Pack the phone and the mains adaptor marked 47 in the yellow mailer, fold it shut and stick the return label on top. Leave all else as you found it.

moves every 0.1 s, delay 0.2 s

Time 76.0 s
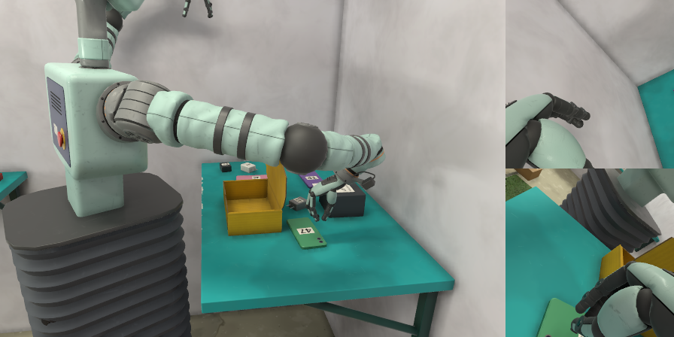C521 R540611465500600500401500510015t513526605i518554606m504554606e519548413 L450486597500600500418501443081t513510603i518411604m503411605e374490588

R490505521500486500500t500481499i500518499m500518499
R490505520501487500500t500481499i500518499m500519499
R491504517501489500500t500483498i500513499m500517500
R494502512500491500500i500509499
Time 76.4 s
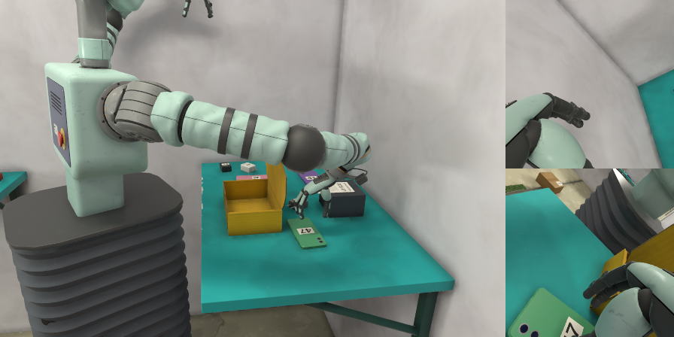C521 R537614474500600500400500490060t513503605i518577606m503576605e520551423 L450486598500600500418501443081t513510603i518411604m503411605e374490588

R497500506i500504499m500505500
hold
R499499499
hold
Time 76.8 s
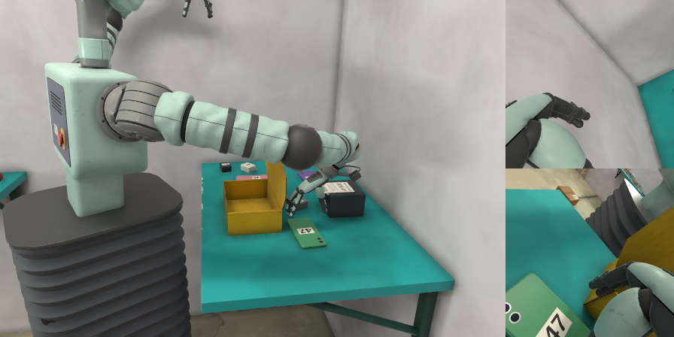C521 R535615478500600500402500480080t513490603i518588605m503589606e520552427 L450486598501600500418501443081t513510603i518411604m503411605e374490588

R499503499
R499516499
R499526498
R500526498
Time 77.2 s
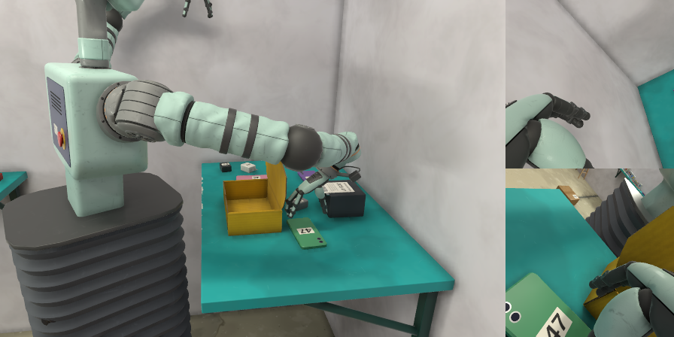C521 R535617478500600500402500480080t513489603i518589604m503590605e519555428 L450486597501600500418501443081t513510603i518411604m503411605e374490588

R499522499
R499516499
R499510499
R499504499
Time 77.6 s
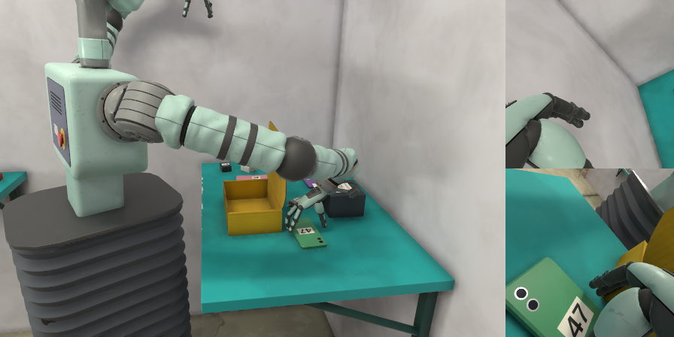C521 R535627478499600500402499480080t513489603i518589604m503590605e518560430 L450486598500600500418501443081t513510603i518411604m503411605e374490588

hold
hold
hold
R499500500t500509502i500496501m500495501
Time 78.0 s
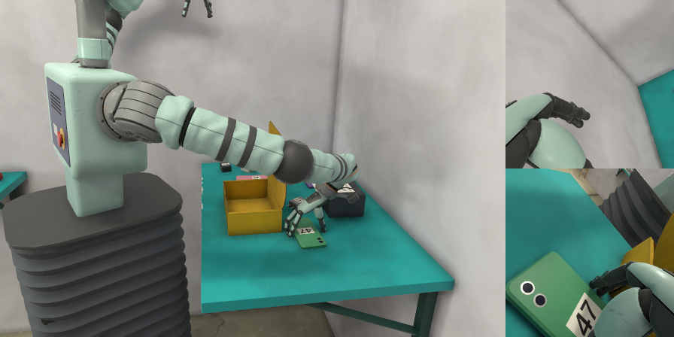C521 R535630478499600500402499480080t513489603i518589604m504590605e517562432 L449486597501600500418501443081t513510603i518411604m503411605e374490588

R499498500t500510501i500495501m500494500
Rt500509501i500495501
Rt500506500i500495500m500494500
Rt500506500i500495500m500494501
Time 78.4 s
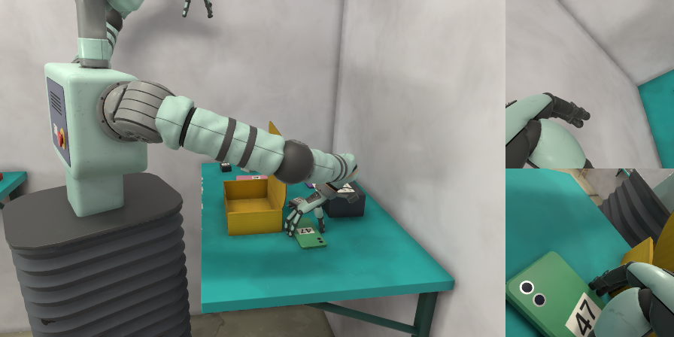C521 R535630478499600500402499480079t513495604i518585605m504588605e517562431 L450486597500600500418501443081t513510603i518411604m503411605e374490588

Rt500506500i500501500m500494501
Rt500501500m500494500
Rm500494500
R500499499t500509501i499493501m500497501
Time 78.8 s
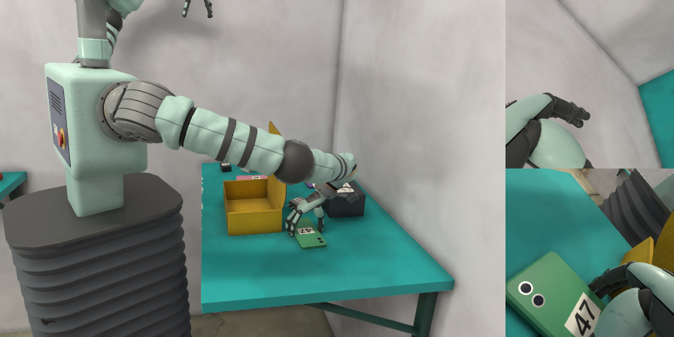C521 R535630478499600500402499480070t513500604i518583605m504583605e517561431 L450486597501600500418501443081t513510603i518411604m503411605e374490588

Rt500519500i499488501m500496501
Rt501526498i499485501m500493500
Rt501524498i500486501m500492500
hold
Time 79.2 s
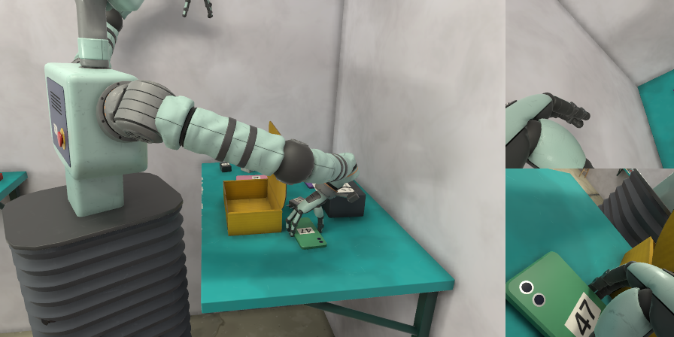C521 R535630478499600500402499480067t513503604i517582605m504582605e517561431 L450486597500600500418501443081t513510603i518411604m503411605e374490588

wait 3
R499498499
R499496499
R499493499
R499490499
R499489499
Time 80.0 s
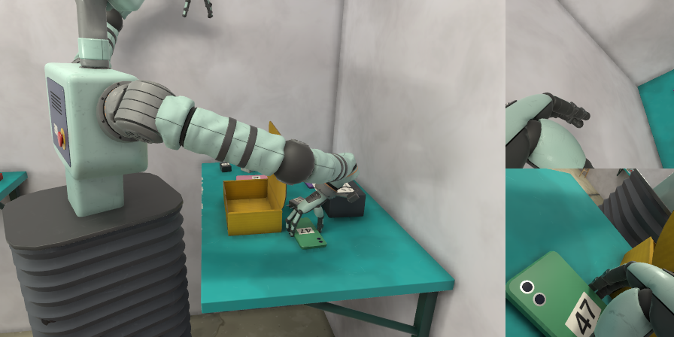C521 R535629478500600500402500480066t513503604i518582605m504582605e517561430 L450486597500600500418500443081t513510603i518411604m503411605e374490588

R499488500
R499491500
hold
hold
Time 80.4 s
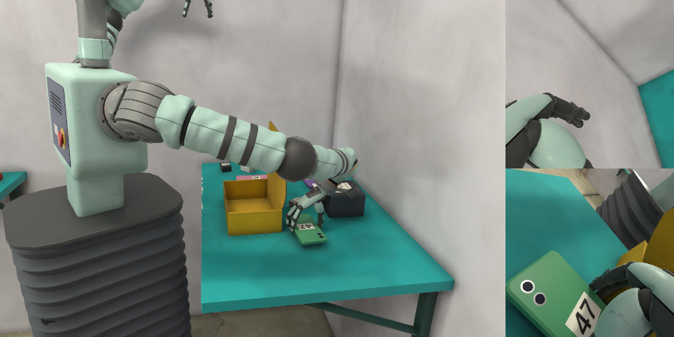C521 R535625478500600500402500480066t513503604i518582605m504582605e518559429 L450486597501600500418501443081t513510603i518411604m503411605e374490588

hold
hold
R499493499
R500486497500501500500
R501476490500504500500
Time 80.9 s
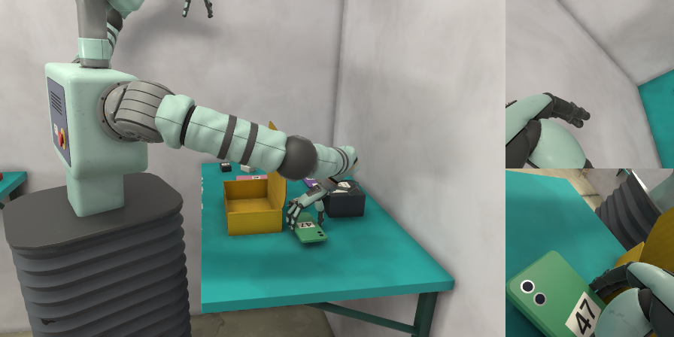C521 R535625478500600500402500480066t513503604i518582605m504582605e518559429 L450486597500600500418501443081t513510603i518411604m503411605e374490588

R503468481500508500500
R505472469500513500500
R506480460500517500500
R503488463501520500500
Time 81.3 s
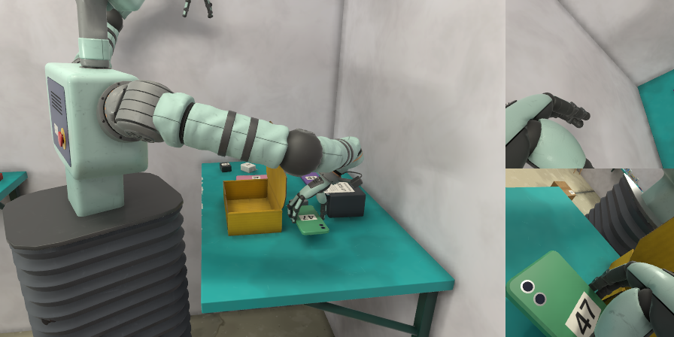C521 R536616474500600500401500486066t513503604i518582605m504582605e520553422 L450486598500600500418500443081t513510603i518411604m503411605e374490588

R498494471501523500500
R494497477500524501500e490490467
R491498481499524501500
R489498484500525500500
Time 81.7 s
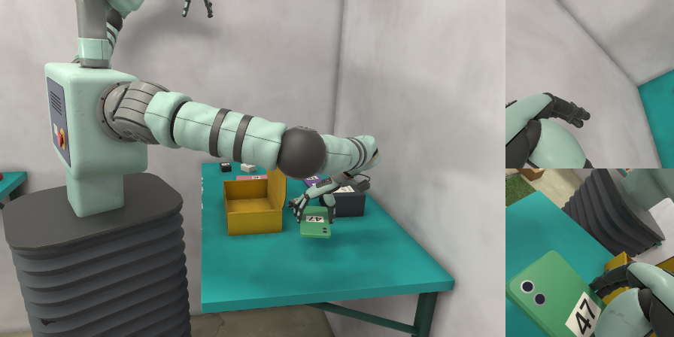C521 R537610459501600501401501517066t513503604i518582605m504582605e517547403 L450486597500600500418501443081t513510603i518411604m503411605e374490588

R488497485500525500500
R486494487500525500500
R484492489501525500500
R483491490500524501500
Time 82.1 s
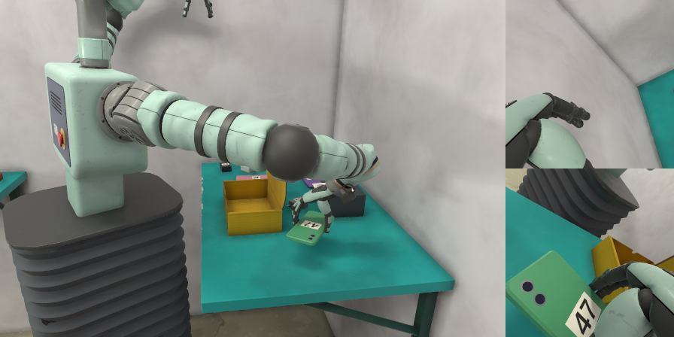C521 R533610451500600500415501553066t513503604i518582605m504582605e511542389 L450486597500600500418500443081t513510603i518411604m503411605e374490588

R482489492500525501500
R482489492500525500500
R482489492501524500500
R482489492501524500500
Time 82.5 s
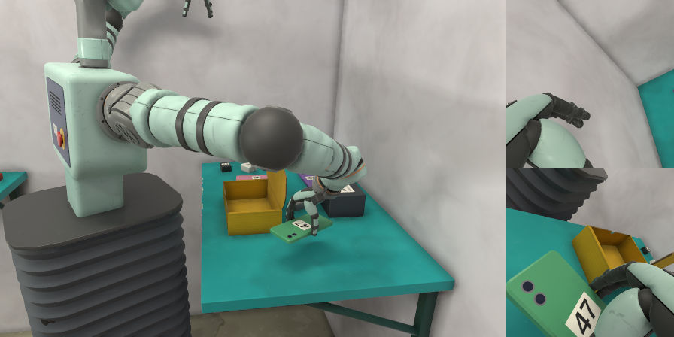C521 R525606446500600499446501584066t513503604i518582605m504582605e500529375 L450486597500600500418500443081t513510603i518411604m503411605e374490588

R482490492500525500500
R482490492500525500500
R484490493501523500500
R490493496501514501500
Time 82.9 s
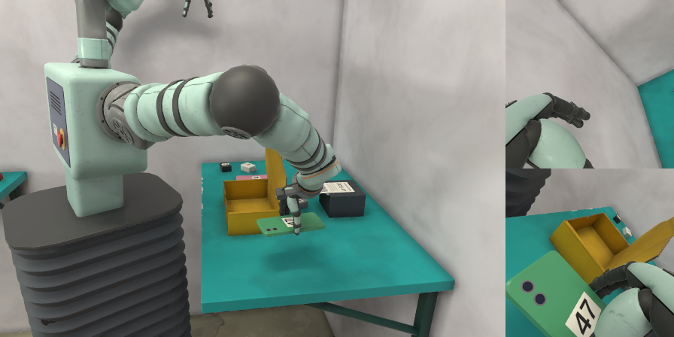C521 R518603443500600500477500597066t513503604i518582605m504582605e494517371 L450486597500600500418500443081t513510603i518411604m503411605e374490588

hold
hold
R500498500500500500500
hold
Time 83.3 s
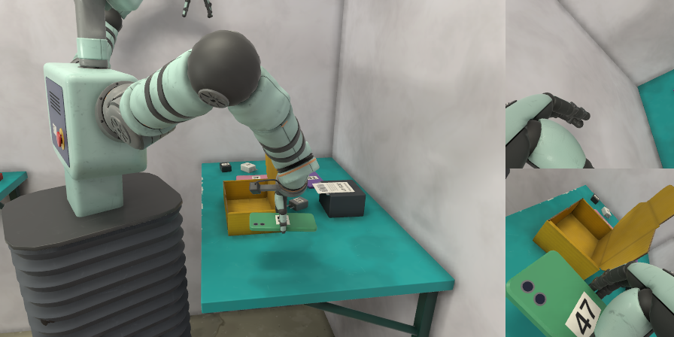C521 R514601441500600500499500600066t513503604i518582605m504582605e489509371 L450486597501600500418501443081t513510603i518411604m503411605e374490588

hold
hold
hold
hold
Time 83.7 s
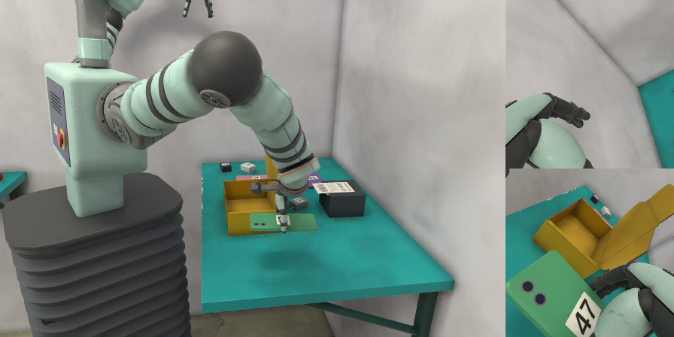C521 R514601441500600500499500600066t513503604i518582605m504582605e489509371 L450486597500600500418500443081t513510603i518411604m503411605e374490588

hold
R499498500
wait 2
R499498501
R500498502 B500500498
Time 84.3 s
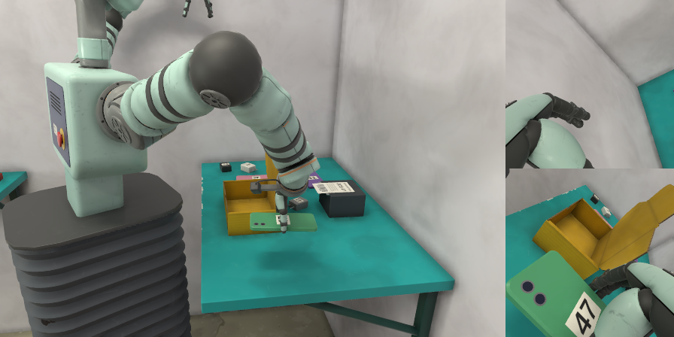C521 R514601441500600500499500600066t513503604i518582605m504582605e489509371 L450486597500600500418500443081t513510603i518411604m503411605e374490588

R501498503500499499500 B499501496
R502498504 B498501495
R502498505500498500500 B498501493
R502498507 B498501491
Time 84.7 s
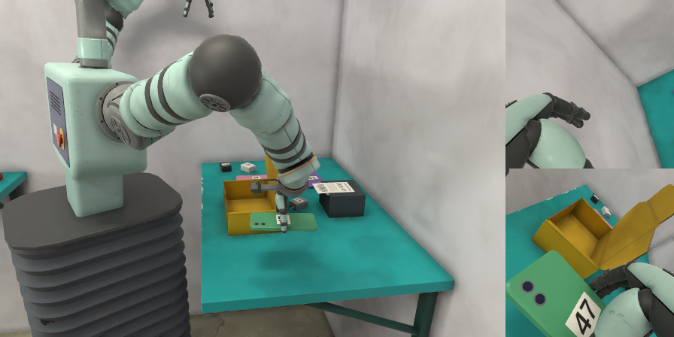C521 R514601442500600500499500600066t513503604i518582605m504582605e489510370 L451486597500600500418500443081t513510603i518411604m503411605e375490588

R504498509500498500500 B497501489
R505498510500497500500 B497502488
R506498511500497500500 B496502487
R506498513500497499500 B496502485
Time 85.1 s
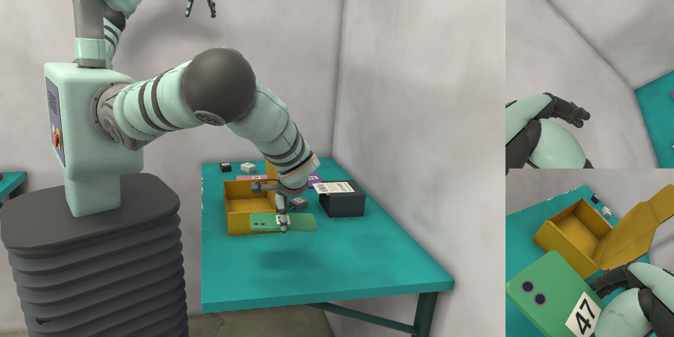C521 R514601441500600500499500600066t513503604i518582605m504582605e487514368 L453486595500600500416501446081t513510603i518411604m503411605e377490588

R506498514500497499500 B496503483
R507498515500497500500 B495503482
R508498516500496500500t500522498i499485501 B495503481
R509497516501496499500 B495503480
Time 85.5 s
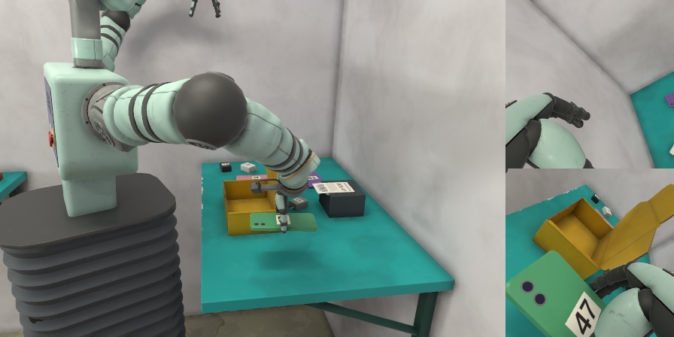C521 R514601442500600500499500600066t513503604i518582605m504582605e484521365 L457486592500600500413501450081t513510603i518411604m503411605e380490589

R509498517501496499500e515515511 B495503480
R509498518500496500500 B494503479
R509497519500496500500 B494503478
R509497519500495499500 B494503477
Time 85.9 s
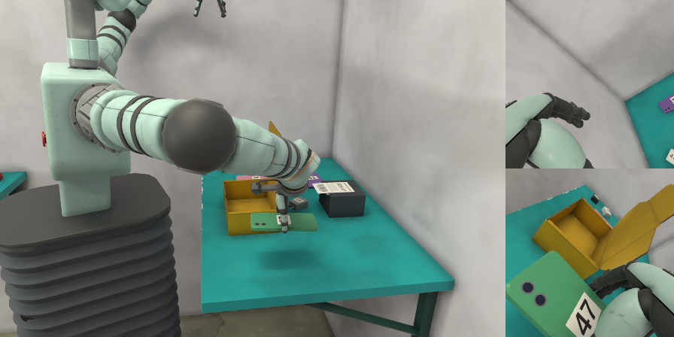C521 R515601442500600500499500600066t512503604i518581605m504582605e481528362 L462486588500600500411501455081t513510603i518411604m503411605e385490590

R510498519500495499500 B494503476
R510498520500496500500 B494504476
R510498520500495500500 B494504477
R510498520500495500500 B494503477
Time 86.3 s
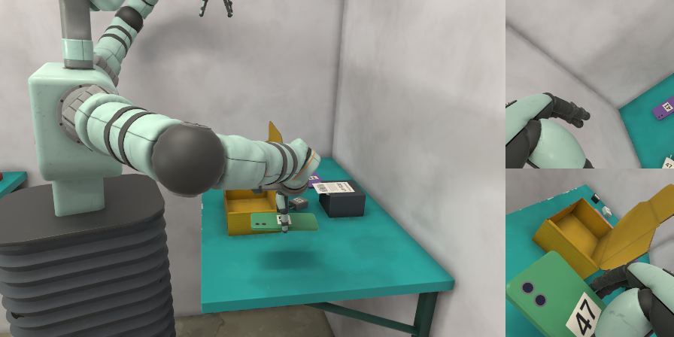C521 R515601442500600500499500600066t512502604i518581605m503582605e476537362 L468486583501600500407501463081t513510603i518411604m503411605e393490591

R509498520501496499500 B494503477
R509498519501496499500 B494504477
R510498518500495499500 B494504477
R509497518500495500500 B494503478
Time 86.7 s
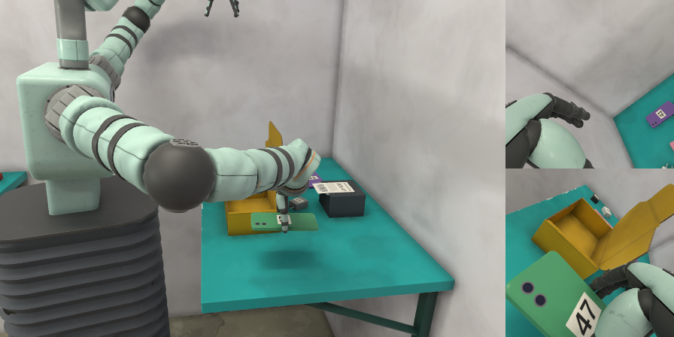C521 R515601442500600500499500600066t512502604i518581605m503582605e473541363 L473486578500600500405500469081t513510603i518411604m503411605e397490591

R509497518500496500500 B494503479
R509498517500496499500 B494503480
R508498516500496499500 B495503480
R507497515500497500500 B496503481
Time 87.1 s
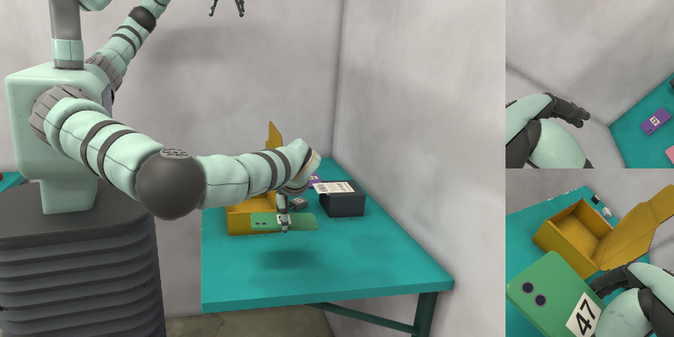C521 R515601442500600500498500600066t512502604i518581605m503582605e469546366 L477486572500600500403501476081t513510603i518411604m503411605e403490591

R507498514500497500500t502523498 B496502483
R507498514500497499500 B495502485
R506498512500497499500 B496502486
R504497510 B497502487
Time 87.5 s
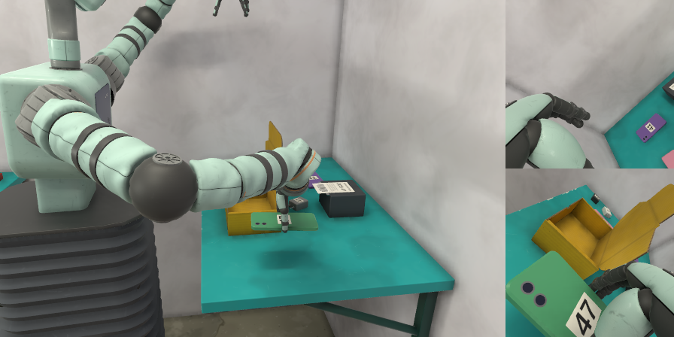C521 R515601442500600500498500600066t512503604i518581605m503582605e467548368 L480486568500600500402500481081t513510603i518411604m503411605e407490590

R504498509500498500500 B497502488
R504499508 B497502490
R503498506500498500500 B498501492
R501497505 B499500494
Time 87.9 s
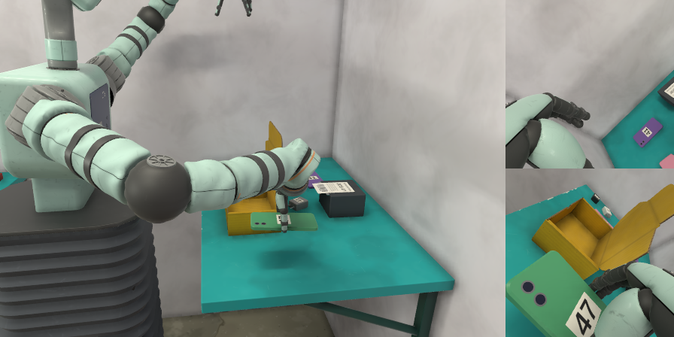C521 R515601442500600500499500600066t512503604i517581605m503582605e464549370 L482486565501600500401501485081t513510603i518411604m503411605e411490590

R501498503 B499500496
B499501497
hold
hold
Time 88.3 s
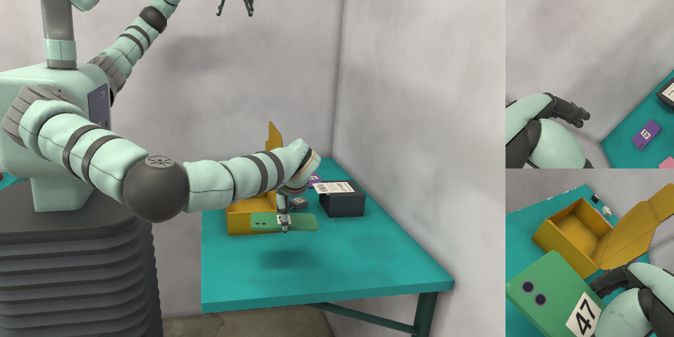C521 R515601442500600500499500600066t512503604i517581605m503582605e463550371 L483486563500600500401500486081t513510603i518411604m503411605e412490589

R499498501
hold
hold
hold
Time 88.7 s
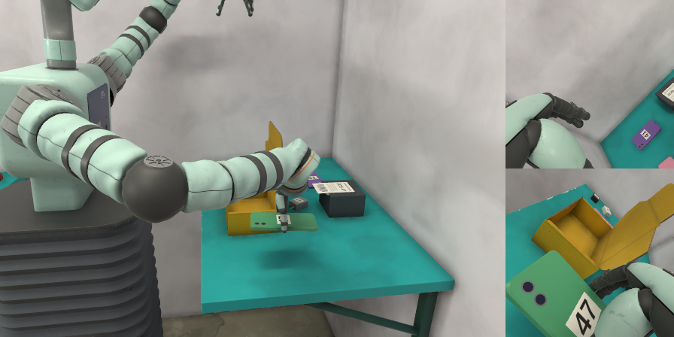C521 R515601442500600500499500600066t512503604i517581605m503582605e463550371 L483486563501600500401501487081t513510603i518411604m503411605e412490589

hold
R496498501500502500500
R484497509500511500500
R471496519499520500500
R468496525500524500500
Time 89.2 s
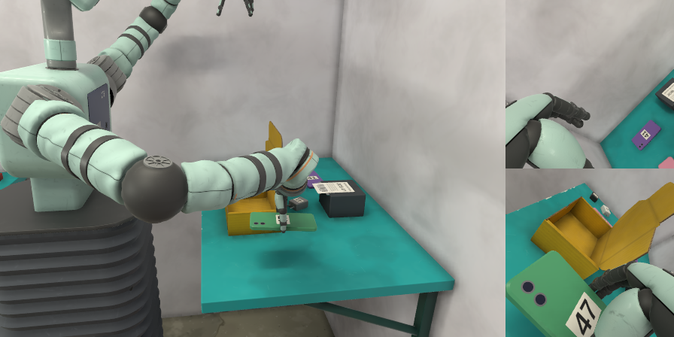C521 R513601443500600500503500600066t512503604i517581605m503582605e463550371 L483486563501600500401500487081t513510603i518411604m503411605e412490589

R471496529501525499500
R475497533500525500500
R480499536500524501500
R486500539501525500500
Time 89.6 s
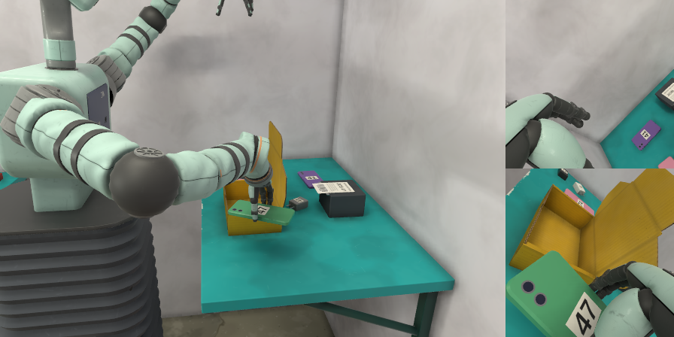C521 R500600454500600499539501592066t512503604i517581605m503582605e461546367 L483486563501600500401501487081t513510603i518411604m503411605e412490589

R490500540501525500500
R493500540501525500500
R496501541500525499500
R497502541500525499500
